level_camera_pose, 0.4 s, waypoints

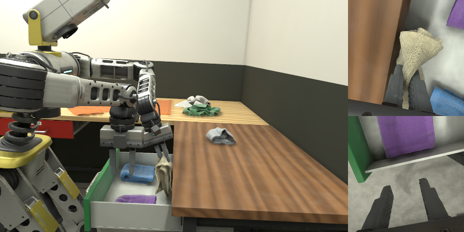R -128 328 730, 0 100 0, 100 0 -1, 39. L -14 377 944, 37 93 0, -93 37 1, 9. Base. Camera 1184, 1 22 97, 100 -5 0
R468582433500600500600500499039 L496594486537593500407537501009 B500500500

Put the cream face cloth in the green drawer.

R468582433500600499600500499039 L492599486546589500411546501004
